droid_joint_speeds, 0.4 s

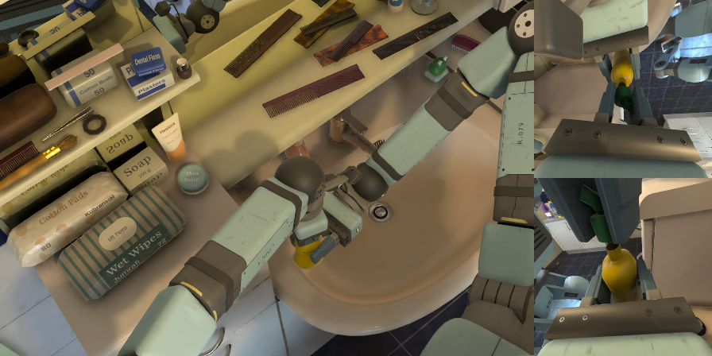R joints -35 124 1 133 -127 -46 21, 403 -246 221, 19 98 -9, 98 -19 0, 40. L joints 124 -17 -104 82 -53 74 144, 403 -242 295, 0 0 -100, -82 57 0, 24. Torso joints 272. Camera 112 154 1322, 34 -38 -86, -83 -55 -8

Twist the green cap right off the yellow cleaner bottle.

[0.61, -0.25, -0.80, 0.03, 0.07, 0.04, -0.15, 0.62, 0.05, 0.05, 0.06, -0.04, 0.04, 0.10, -0.05, 0.83, 0.002]
